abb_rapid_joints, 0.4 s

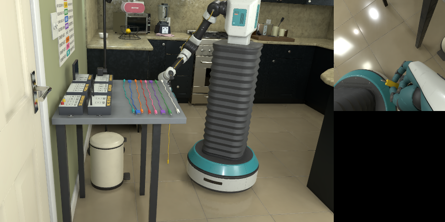R joints -11 30 68 69 -62 5, 208 -335 638, -38 71 -60, 75 -14 -64, 0, tips 10 61 113, 16 82 108, 6 46 74, -10 41 66, -22 39 60. Torso joints 415. Base. Camera 2174 383 1338, -87 -36 -34, -40 92 6
MoveAbsJ [-11.1,30.1,67.8,69.1,-61.6,5.3], vmax, fine, tool0;
g_MoveTo 0.0;
Set_thumb [10.1,60.6,113.3];
Set_index [16.1,81.9,107.8];
Set_middle [6.1,45.9,73.7];
Set_ring [-9.8,40.7,65.6];
Set_little [-21.5,38.7,59.8];
Set_torso [415.4];
Set_base [0.0,0.0,0.0];

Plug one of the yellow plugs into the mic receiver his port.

MoveAbsJ [-7.1,35.7,67.8,78.7,-66.3,9.8], vmax, fine, tool0;
Set_thumb [11.5,74.0,103.9];
Set_index [16.4,76.8,106.8];
Set_middle [6.3,43.6,73.9];
Set_ring [-9.8,40.8,65.7];
Set_little [-21.3,38.7,59.8];
Set_base [-0.1,0.0,0.0];
